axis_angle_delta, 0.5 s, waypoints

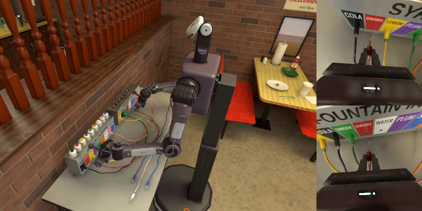R 527 -182 845, 42 -1 -91, -3 -100 0, 13. L 512 401 844, 42 3 -91, 8 -100 0, 13. Base. Camera -48 1010 1878, 24 -76 -60, -94 -34 5

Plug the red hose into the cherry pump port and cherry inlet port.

right position: 0.3 0.0 -0.3; rotation: -0.04 0.00 1.00 3.0; gripper: 0.0
left position: 0.2 0.1 -0.2; rotation: 0.00 0.01 -1.00 3.2; gripper: 0.0
